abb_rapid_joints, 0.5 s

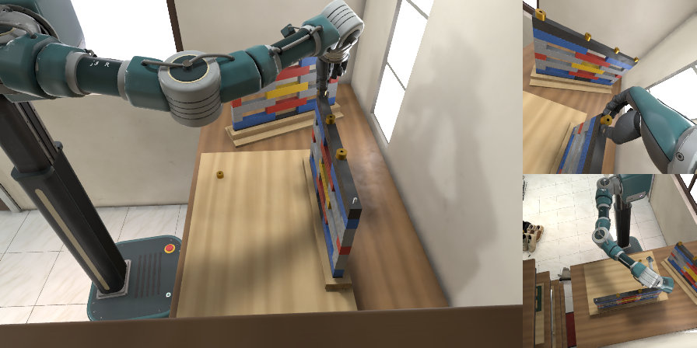R joints 84 24 -74 52 103 -71 -47, 693 -59 299, -1 -1 -100, 33 94 -1, 17, tips 15 30 124, 24 62 126, 6 62 126, -10 40 66, -22 39 59. Torso joints 770. Base. Camera 417 -797 743, 11 71 -70, 99 -17 -2
MoveAbsJ [83.8,23.8,-73.7,52.3,102.9,-71.4,-46.7], vmax, fine, tool0;
g_MoveTo 17.1;
Set_thumb [14.7,29.8,124.5];
Set_index [23.7,61.7,125.6];
Set_middle [6.4,62.2,125.5];
Set_ring [-9.8,40.2,65.8];
Set_little [-21.5,39.1,59.2];
Set_torso [769.7];
Set_base [0.0,0.0,0.0];

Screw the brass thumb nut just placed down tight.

MoveAbsJ [87.9,31.1,-85.2,72.9,81.8,-57.0,8.9], vmax, fine, tool0;
g_MoveTo 0.4;
Set_thumb [16.4,46.7,119.6];
Set_index [22.3,52.7,122.5];
Set_middle [6.0,54.1,122.1];
Set_ring [-9.8,40.2,60.6];
Set_little [-20.0,39.1,54.9];
Set_torso [770.7];
